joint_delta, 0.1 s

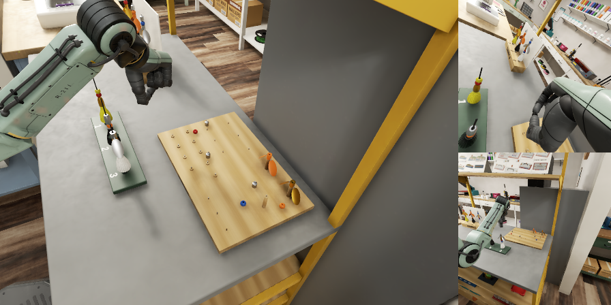R joints 9 22 102 26 -94 -36, 658 12 145, 2 1 -100, 81 59 3, 0, tips 22 42 128, 25 67 131, 8 53 77, -14 50 68. Torso joints 720. Base. Camera 408 -553 570, 48 51 -72, 77 -64 6

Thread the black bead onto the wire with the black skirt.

R478465622453446601501t501506498i501494497m500500500r500500500 B500500500
